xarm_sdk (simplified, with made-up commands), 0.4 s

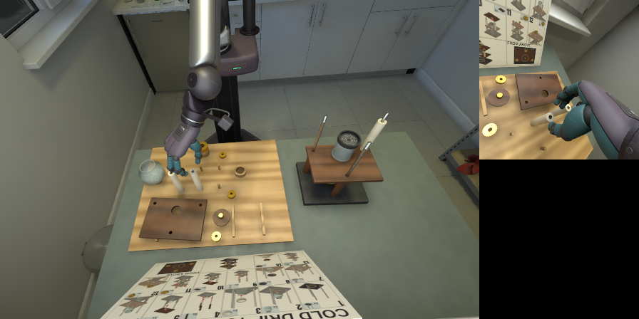R 608 -63 158, 0 0 -100, 65 -76 0, 35, tips 15 22 125, 23 71 126, 7 72 126, -10 40 66, -22 39 60. Base. Camera 955 91 662, -58 -2 -82, 4 100 -5
arm.set_servo_cartesian([607.7, -63.2, 158.1, 180.0, -0.2, 40.4])
arm.set_gripper_position(306)
arm.move_thumb(14.9, 22.0, 124.8)
arm.move_index(23.3, 71.4, 125.8)
arm.move_middle(6.7, 71.6, 125.6)
arm.move_ring(-9.7, 40.2, 66.1)
arm.move_little(-21.7, 39.1, 59.7)
base.move(0.0, 0.0, 0.0)

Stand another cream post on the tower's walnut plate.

arm.set_servo_cartesian([608.0, -62.9, 155.0, 180.0, -0.1, 40.3])
arm.move_thumb(14.5, 21.7, 125.1)
arm.move_index(22.7, 71.5, 125.8)
arm.move_ring(-9.8, 39.9, 65.6)
arm.move_little(-21.5, 39.1, 59.7)
